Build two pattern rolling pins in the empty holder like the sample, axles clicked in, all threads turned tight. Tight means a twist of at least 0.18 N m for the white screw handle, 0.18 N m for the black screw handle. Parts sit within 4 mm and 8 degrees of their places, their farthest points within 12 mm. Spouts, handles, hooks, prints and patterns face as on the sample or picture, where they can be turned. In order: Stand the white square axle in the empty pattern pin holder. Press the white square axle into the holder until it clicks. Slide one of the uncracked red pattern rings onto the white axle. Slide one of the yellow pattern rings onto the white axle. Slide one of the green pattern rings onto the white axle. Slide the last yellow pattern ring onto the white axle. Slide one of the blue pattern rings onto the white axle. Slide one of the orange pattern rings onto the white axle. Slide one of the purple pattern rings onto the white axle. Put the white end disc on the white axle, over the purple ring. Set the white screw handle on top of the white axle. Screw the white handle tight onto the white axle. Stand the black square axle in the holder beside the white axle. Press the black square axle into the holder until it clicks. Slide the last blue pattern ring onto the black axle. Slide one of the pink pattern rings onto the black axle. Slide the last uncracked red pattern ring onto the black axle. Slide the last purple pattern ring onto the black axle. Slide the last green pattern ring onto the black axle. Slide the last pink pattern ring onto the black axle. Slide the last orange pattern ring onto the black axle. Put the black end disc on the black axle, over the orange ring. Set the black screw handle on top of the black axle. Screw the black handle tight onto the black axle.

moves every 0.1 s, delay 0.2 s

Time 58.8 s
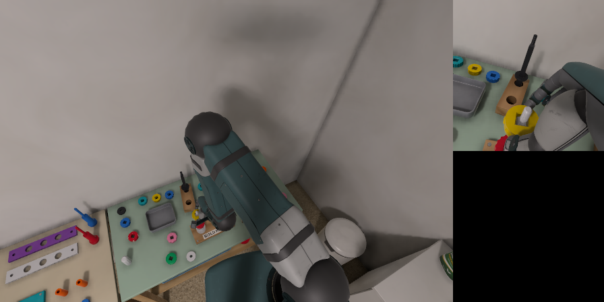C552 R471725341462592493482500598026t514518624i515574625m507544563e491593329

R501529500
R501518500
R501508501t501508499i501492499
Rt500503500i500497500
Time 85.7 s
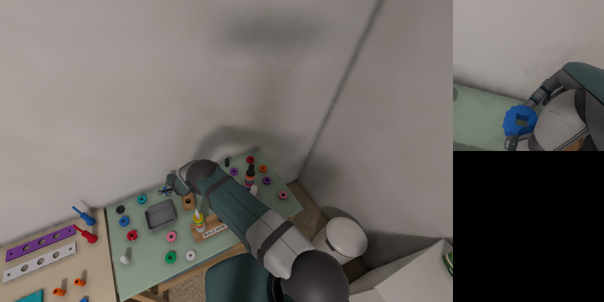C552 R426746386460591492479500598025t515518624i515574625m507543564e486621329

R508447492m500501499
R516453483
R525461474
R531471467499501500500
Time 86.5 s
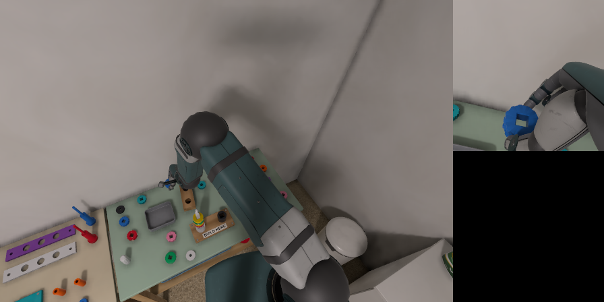C552 R443711369460591492480500598026t515518624i515574625m507545563e492579324

R537485461499501499500
R536485462499501499500
R534487464499501500500
R528494470500501500500
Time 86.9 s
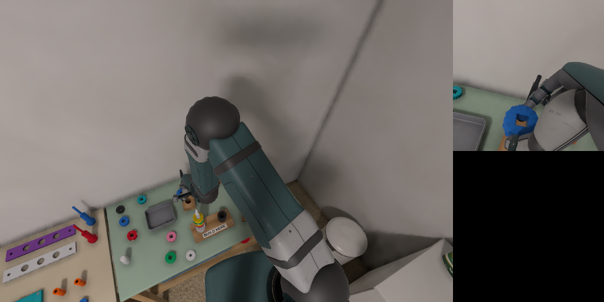C552 R460704353460591493482500598026t515518624i515574625m507545563e497569320

R520503478500501500500
R511510488
R504513496
R501509499
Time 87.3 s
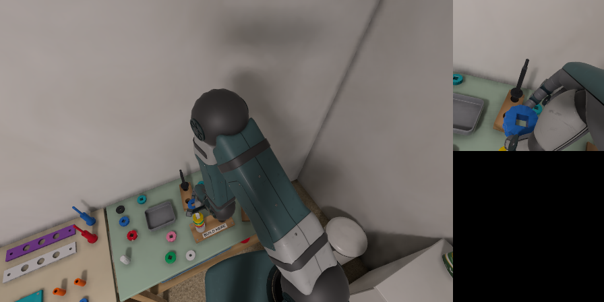C552 R471703341460591494484500599026t515518624i515574625m507545563e498569320

hold
hold
hold
R499504501500497497500
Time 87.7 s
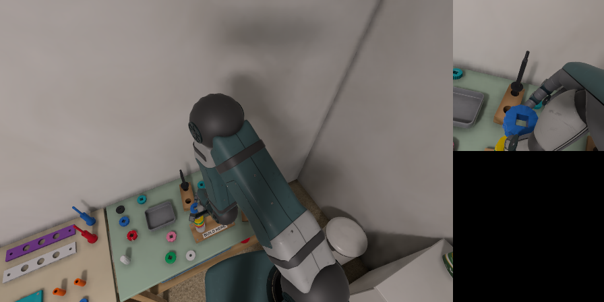C552 R472705341460591494484500599026t515518624i515574625m507545563e497571321

R498509501500495495500
R498517500500496496500
R500524500
R500527501
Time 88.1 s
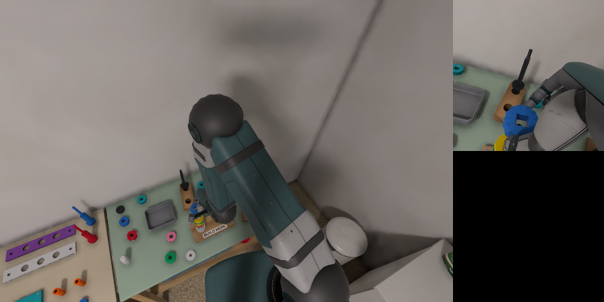C552 R471708341464593492479500598026t515518624i515574625m507545563e496574323

R500526500
R501524500
R501521500
R500514500
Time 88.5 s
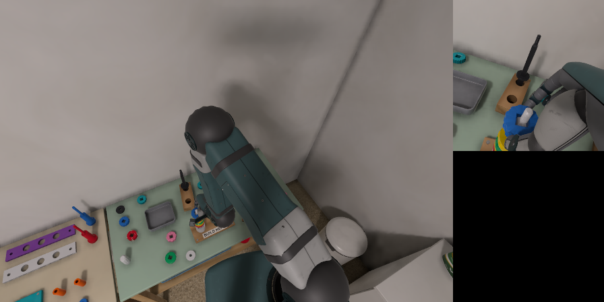C552 R471720341465593492478501598026t515518624i515574625m507545563e492586327

R500506500t501508499i500492499
Rt500503500i500497500
Rt500499500i500501500
Rt500497500i501503500
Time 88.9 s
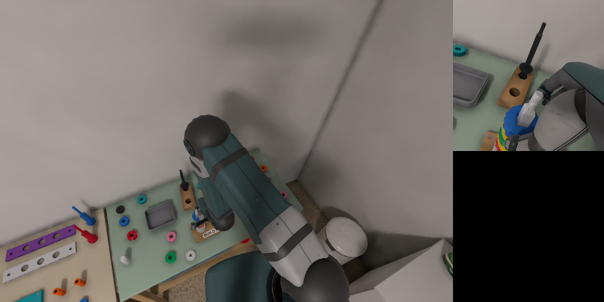C552 R471725341465593492478501598027t515518624i515574625m507545563e491590328

Rt500495500i500505500
Rt500494500i500506500m500499505
Rt500496500i500504500m500499506
Rt500499500m500500506
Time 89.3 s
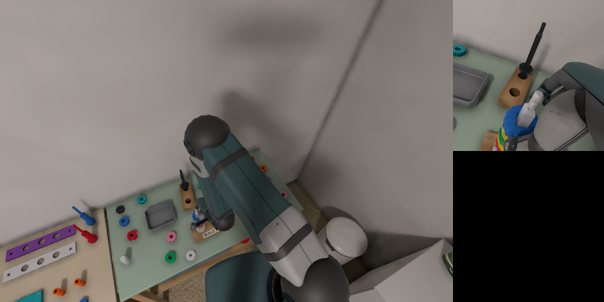C552 R471725341465593492478501598032t515514625i515578625m507545563e491590328

Rm500500506
Rm500500505
hold
Rm500500502
